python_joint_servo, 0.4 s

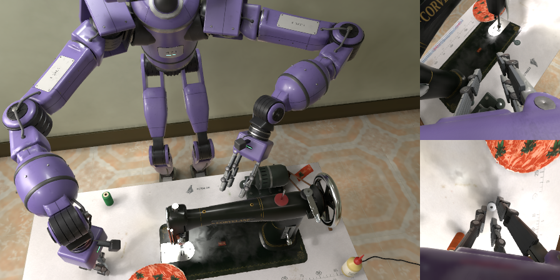R joints 93 61 -56 69 -101 87 -38, 715 -272 791, 0 0 -100, 91 -41 0, 16. L joints 74 89 -51 130 -117 43 29, 574 141 867, 49 -43 -76, -67 -74 -1, 42. Torso joints 342. Camera 1073 -15 1742, -61 10 -78, 15 99 0
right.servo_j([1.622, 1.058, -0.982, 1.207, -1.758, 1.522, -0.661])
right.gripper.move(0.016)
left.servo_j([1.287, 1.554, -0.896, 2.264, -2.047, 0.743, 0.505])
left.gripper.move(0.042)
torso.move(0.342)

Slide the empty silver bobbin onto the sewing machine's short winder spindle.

right.servo_j([1.503, 1.190, -0.866, 1.533, -1.651, 1.413, -0.513])
right.gripper.move(0.008)
left.servo_j([1.287, 1.554, -0.896, 2.263, -2.046, 0.743, 0.504])
